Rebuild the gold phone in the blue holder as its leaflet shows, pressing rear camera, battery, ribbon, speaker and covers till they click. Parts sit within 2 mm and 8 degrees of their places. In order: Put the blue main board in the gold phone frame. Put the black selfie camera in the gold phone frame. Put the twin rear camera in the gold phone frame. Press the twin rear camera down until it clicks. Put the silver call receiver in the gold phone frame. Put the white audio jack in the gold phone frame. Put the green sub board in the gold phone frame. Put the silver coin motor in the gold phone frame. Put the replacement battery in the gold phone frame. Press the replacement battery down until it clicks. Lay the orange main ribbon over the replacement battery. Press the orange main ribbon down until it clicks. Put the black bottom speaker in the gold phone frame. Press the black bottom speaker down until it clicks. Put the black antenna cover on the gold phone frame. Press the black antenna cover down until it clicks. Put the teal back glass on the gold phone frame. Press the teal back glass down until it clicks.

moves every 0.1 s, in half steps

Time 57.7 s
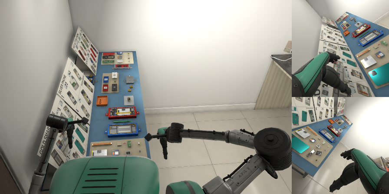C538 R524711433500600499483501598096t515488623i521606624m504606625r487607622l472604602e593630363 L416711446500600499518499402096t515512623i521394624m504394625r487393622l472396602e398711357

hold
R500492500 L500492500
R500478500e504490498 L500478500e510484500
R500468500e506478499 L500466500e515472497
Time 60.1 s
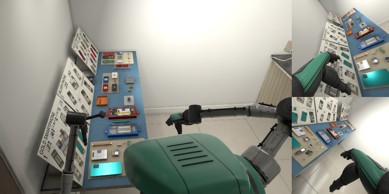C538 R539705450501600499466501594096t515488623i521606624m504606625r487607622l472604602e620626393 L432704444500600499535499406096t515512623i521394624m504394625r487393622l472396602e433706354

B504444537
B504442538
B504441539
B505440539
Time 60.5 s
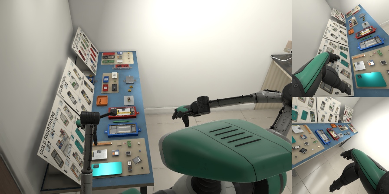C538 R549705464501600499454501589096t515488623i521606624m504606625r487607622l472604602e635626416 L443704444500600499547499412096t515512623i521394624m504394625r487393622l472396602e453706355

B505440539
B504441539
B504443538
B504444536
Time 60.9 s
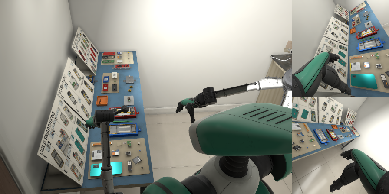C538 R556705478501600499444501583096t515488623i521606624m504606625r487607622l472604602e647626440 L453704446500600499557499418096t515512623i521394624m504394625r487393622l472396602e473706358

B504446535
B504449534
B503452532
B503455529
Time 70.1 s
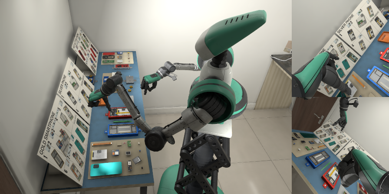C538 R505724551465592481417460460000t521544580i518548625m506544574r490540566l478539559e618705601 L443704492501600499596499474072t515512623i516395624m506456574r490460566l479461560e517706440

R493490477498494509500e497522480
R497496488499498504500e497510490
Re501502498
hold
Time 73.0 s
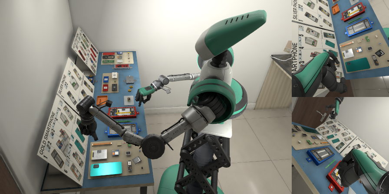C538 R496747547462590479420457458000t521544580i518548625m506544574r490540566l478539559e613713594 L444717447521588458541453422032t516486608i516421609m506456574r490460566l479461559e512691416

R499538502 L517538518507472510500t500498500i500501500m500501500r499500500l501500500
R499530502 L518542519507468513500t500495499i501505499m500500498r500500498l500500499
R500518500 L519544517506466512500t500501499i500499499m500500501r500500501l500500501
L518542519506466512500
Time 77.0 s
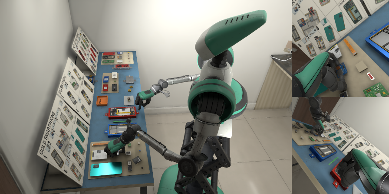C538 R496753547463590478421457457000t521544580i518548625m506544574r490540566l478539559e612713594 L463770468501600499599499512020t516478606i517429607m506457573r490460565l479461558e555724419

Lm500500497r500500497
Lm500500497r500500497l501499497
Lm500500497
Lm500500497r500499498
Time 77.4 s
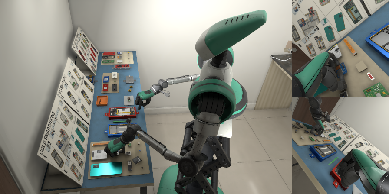C538 R496753547463590478421457457000t521544580i518548625m506544574r490540566l478539559e612713594 L463770468501600499599499512020t516478606i517429607m506456569r490460561l479461555e555724419

L500498500
L500486500m500499498r500499498l500499499
L500472500500504500500
L498468509502516501500
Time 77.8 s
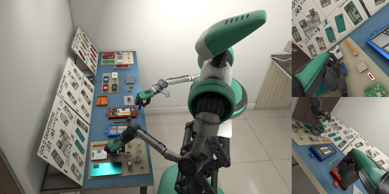C538 R496753547463590478421457457000t521544580i518548625m506544574r490540566l478539559e612713594 L463768468501600499599499512020t516477606i517429608m506456567r490459560l479460554e555724419

L498474516500530500500
L495482524500536500500
L494488528500536500500
L495494529500536500500
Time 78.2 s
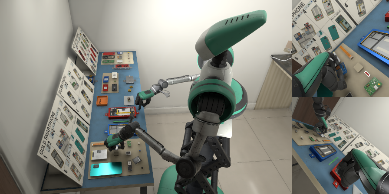C538 R496753547463590478421457457000t521544580i518548625m506544574r490540566l478539559e612713594 L462763473501600499599499486020t516477606i517429608m506455566r490459559l479459554e551721415

L494496531502536501500
L494496531502536501500
L494496531500536500500
L495498529501536498500
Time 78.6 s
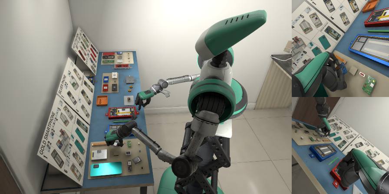C538 R496753547463590478421457457000t521544580i518548625m506544574r490540566l478539559e612713594 L461763480500600499592499460020t516477606i517429608m506455566r490459559l479459554e546719413

L494498531503536500500
L494498531502536501500
L492500530500536500500
L495500529500536500500
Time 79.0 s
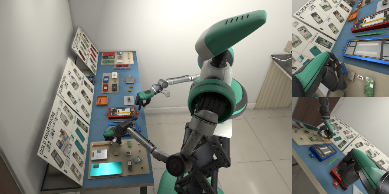C538 R496753547463590478421457457000t521544580i518548625m506544574r490540566l478539559e612713594 L460763485500600499579499439020t516477606i517429608m506455566r490459559l479459554e539716414

L494498531500536500500
L494498531501536498500
L494498531503536500500
L497498530502536501500
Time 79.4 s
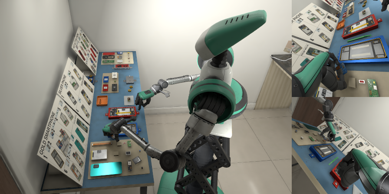C538 R496753547463590478421457457000t521544580i518548625m506544574r490540566l478539559e612713594 L459763493501600499557499418020t516477606i517429608m506455566r490459559l479459554e533714417

L495498529500534500500
L494500531500536500500
L494500531500536500500
L494500531500536500500
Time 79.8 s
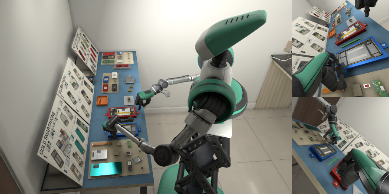C538 R496753547463590478421457457000t521544580i518548625m506544574r490540566l478539559e612713594 L457763500500600499533499406020t516477606i517429608m506455566r490459559l479459554e526711423

L496500532500534500500
L496500532500530500500
L494502531500522500500
L496506522500512500500
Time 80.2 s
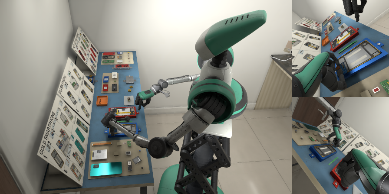C538 R496753547463590478421457457000t521544580i518548625m506544574r490540566l478539559e612713594 L456763506500600499511499401020t516477606i517429608m506455566r490459559l479459554e520709431

L499510512
L499506504
hold
hold
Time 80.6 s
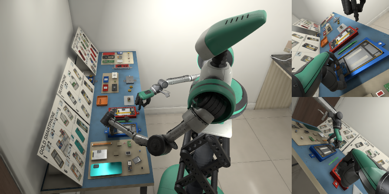C538 R496753547463590478421457457000t521544580i518548625m506544574r490540566l478539559e612713594 L456765508500600499510499400020t516477606i517429608m506455566r490459559l479459554e520708433

L500500500
hold
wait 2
L500506500503500500500
L499512502
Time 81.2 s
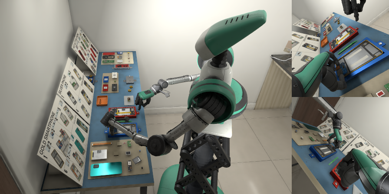C538 R496753547463590478421457457000t521544580i518548625m506544574r490540566l478539559e612713594 L456765508500600499510499400020t516477606i517429608m506455566r490459559l479459554e520709433

L499514502
L497510500500502500500
hold
hold
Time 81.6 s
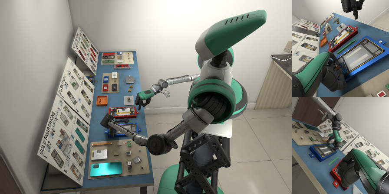C538 R496753547463590478421457457000t521544580i518548625m506544574r490540566l478539559e612713594 L456767508501600500509500400020t516477606i517429608m506455566r490459559l479459554e520709435

hold
Lt500499500i501502500
Lt500500499i500501500
Lt500501500i500499500
Lt500502500i500498500
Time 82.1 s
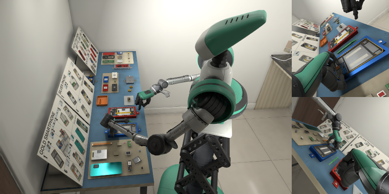C538 R496753547463590478421457457000t521544580i518548625m506544574r490540566l478539559e612713594 L456767508501600500509500400021t516478606i517429608m506455566r490459559l479459554e520709435

Lt500503501i500497500
Li499497500
Lt499502500
L500500500t500502500
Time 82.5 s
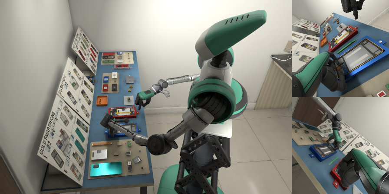C538 R496753547463590478421457457000t521544580i518548625m506544574r490540566l478539559e612713594 L456767508501600500509500400025t516480606i516425608m506455566r490459559l479459554e520709435

L501490498t500502500
L505474494t500501500
L519468472m500501503r500500502l500500502
L541476443500496500500m500501505r500502503l500502503
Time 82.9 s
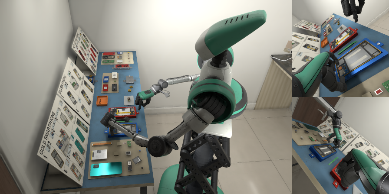C538 R496753547463590478421457457000t521544580i518548625m506544574r490540566l478539559e612713594 L457763506500600500509500400026t516482606i516425608m506456567r490459559l479459554e521709430

L557488420t501495500i501506500m500501508r500501507l500502506
L564494410501496498500t501489500i501511500
L564498410501494498500t501489500i501511500m500500503e557488400
Re501504496 L563500412498494499500i501505500
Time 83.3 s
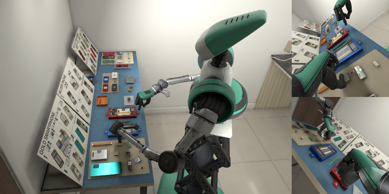C538 R496753547463590478421457457000t521544580i518548625m506544574r490540566l478539559e612713594 L470761488500600501513501401013t517473606i517434608m506457574r490460566l478461560e533709409

L563500412498496499500t501496500i501503500
L564500410500496497500t500506500i501502499
L564498410500494497500t500503499i501506498m500500498r500500498l500499498
L564500410500494497500t500499500i500501500m500499500r499500500l501500500
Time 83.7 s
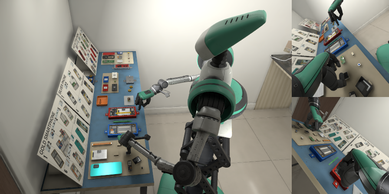C538 R496753547463590478421457457000t521544580i518548625m506544574r490540566l478539559e612713593 L484761469500600500517500401011t517474606i519438607m506457574r490460566l478461559e546700389

L560500412498496499500
L557500415500496500500t500496500m500500501r500500501l500500501
L553502425500496500500t500499500i499499500e517380445
L543504440t500499500e511406466
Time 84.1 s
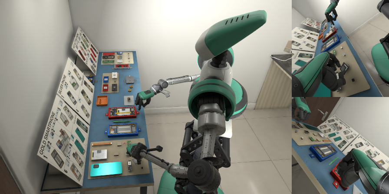C538 R496753547463590478421457457000t521544580i518548625m506544574r490540566l478539559e612713593 L496761451499600500520500402007t517469606i518438608m506456574r490460566l478461560e554678374

L531508456500498497500
L518514473
L507514488
L501508496
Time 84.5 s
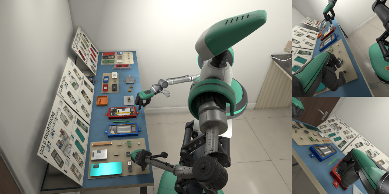C538 R496753547463590478421457457000t521544580i518548625m506544574r490540566l478539559e612713593 L501763444500600500521500402007t517469607i518438608m506457574r490460566l478461560e557673372

hold
hold
L503500500
hold
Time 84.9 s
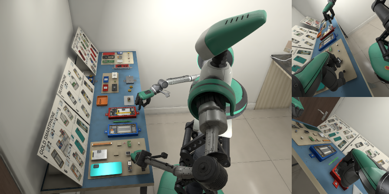C538 R496753547463590478421457457000t521544580i518548625m506544574r490540566l478539559e612713593 L501763444501600500521500402007t517469607i518438608m506457574r490460566l478461560e557673372

hold
L499502502
L496516502t500499499i500501499e485500503
L493528502498502499500t500498499i500502499m500500498r500500498l501500498
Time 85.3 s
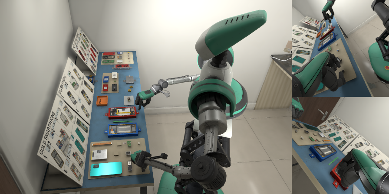C538 R496753547463590478421457457000t521544580i518548625m506544574r490540566l478539559e612713593 L501766444501600500521500402006t517468606i518438607m506457574r490460566l478461560e556674373

L494526501t500499500i500501500m500499500r499500500l501500500
L499520502t500499500i500501500m500500499r500500499l500500499
Lt500499500i500501500m500500498r500499498l500500498
Li500500501m500500501r500500501l500500501
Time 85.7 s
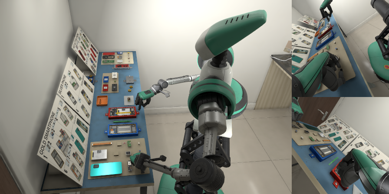C538 R496753547463590478421457457000t521544580i518548625m506544574r490540566l478539559e612713593 L500769444501600499520499402004t517467606i518439607m506456572r490459564l479461558e556678374

Li500501500m500500501r500500501l501500500
L500500500i500500501m500500502l500500502
Lt500496500i500505500
hold
Li501505500
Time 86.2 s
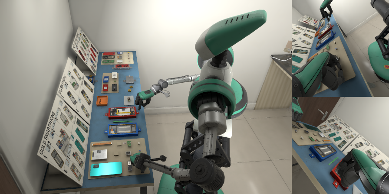C538 R496753547463590478421457457000t521544580i518548625m506544574r490540566l478539559e612713593 L500769444501600499520499402000t517463606i518443608m506457574r490460566l478461560e556678374

Li501505500
Lt500499501i501505500
Lt500502500i500501499
Lt501500498i500501498m500500498r500500498l501500498
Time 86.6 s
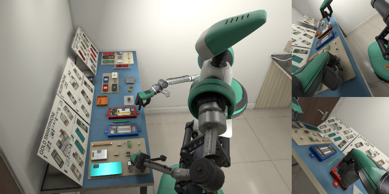C538 R496753547463590478421457457000t521544580i518548625m506544574r490540566l478539559e612713593 L500769445501600499520499402000t517464607i519446608m506456574r490460566l478461560e556678374

Lt500497498i500503498m500500497r500500497
Lt500497499m500500497l501500497
Lm500500497r500499498
Ll500499498
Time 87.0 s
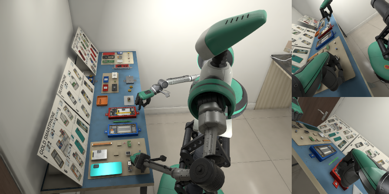C538 R496753547463590478421457457000t521544580i518548625m506544574r490540566l478539559e612713593 L500769444501600499520499402000t517464606i519446608m507456570r490459563l479461557e556678374

Lr500499499
hold
hold
L499482502
L495468506
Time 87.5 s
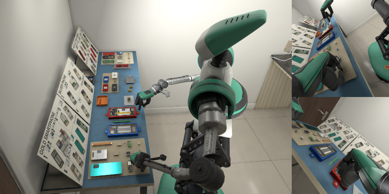C538 R496753547463590478421457457000t521544580i518548625m506544574r490540566l478539559e612713593 L500767445501600500520499402000t517464606i519446608m507456570r490459562l479460556e555677374

L481470528e494514505
L465480552e496564522
L452486569
L445492579
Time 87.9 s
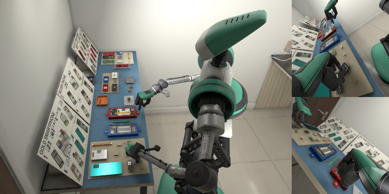C538 R496753547463590478421457457000t521544580i518548625m506544574r490540566l478539559e612713593 L492763456501600499520499402000t517464606i519446608m507456570r490459562l479460556e553687378

L440496585502502501500
L439496589
L438496591
L439496589
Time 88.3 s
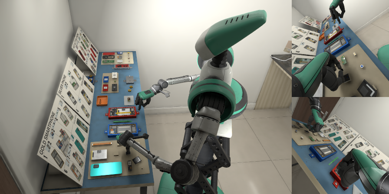C538 R496753547463590478421457457000t521544580i518548625m506544574r490540566l478539559e612713593 L478763476501600500519500402000t517464606i519446608m507456570r490459562l479460556e542704394

L440498588
L439498587499502502500
L439498587
L439498587
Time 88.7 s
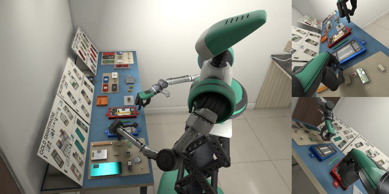C538 R496753547463590478421457457000t521544580i518548625m506544574r490540566l478539559e612713593 L465763495502600499518499402000t517464606i519446608m507456570r490459562l479460556e529710414

L441498586502500501500
L441498586
L448502574
L460506555
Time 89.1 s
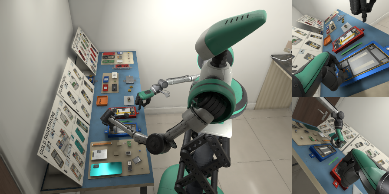C538 R496753547463590478421457457000t521544580i518548625m506544574r490540566l478539559e612713593 L453763512502600499518499402000t517464606i519446608m507456569r490459562l479460556e519707434

L474510533
L489514514
L496512502
L500506497
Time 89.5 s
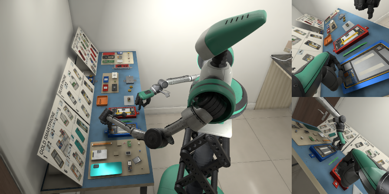C538 R496753547463590478421457457000t521544580i518548625m506544574r490540566l478539559e612713593 L451765515501600499518499402000t517464606i519446608m507456570r490459562l479460556e517706441

hold
hold
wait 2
L500504500
L497508500
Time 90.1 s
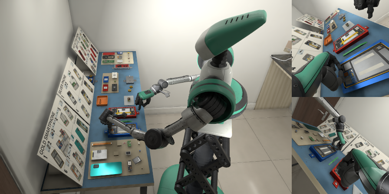C538 R496753547463590478421457457000t521544580i518548625m506544574r490540566l478539559e612713593 L451766515501600500518499402000t517464606i519446608m507456569r490459562l479460556e517706441

L497508500
L497506500
hold
hold
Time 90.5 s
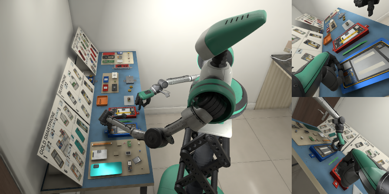C538 R496753547463590478421457457000t521544580i518548625m506544574r490540566l478539559e612713593 L450767515501600500518499402000t517464606i519446608m507456570r490459562l479460556e517706442

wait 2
L498496499
L498498499
L500500500
hold
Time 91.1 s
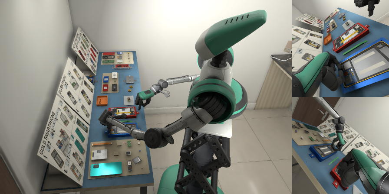C538 R496753547463590478421457457000t521544580i518548625m506544574r490540566l478539559e612713593 L450767515501600500518499402000t517464606i519446608m507456569r490459562l479460556e517706442

hold
L500500500
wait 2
Lt500498500
Lt500499500i500501500
Lt500501500i500499500
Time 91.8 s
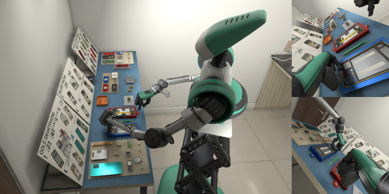C538 R496753547463590478421457457000t521544580i518548625m506544574r490540566l478539559e612713593 L450767515501600500518500402000t517464607i519446608m507456569r490459562l479460556e517706442

Lt500502500i500498500
Lt500503500i500497500
Lt500505500i499493500m500500502r500500502l500500501
Lt500502500l500500502
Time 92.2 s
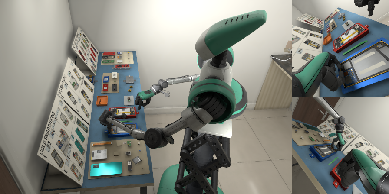C538 R496753547463590478421457457000t521544580i518548625m506544574r490540566l478539559e612713593 L450767515501600500518499402001t517466607i519444608m507456570r490459562l479460556e517706442

Lm500500502r500501503
L501498498m500500502r500500502l500500502
L506486492m500500502r500500502
L513474480t500502500i500497500m500500502r500500501l500501501
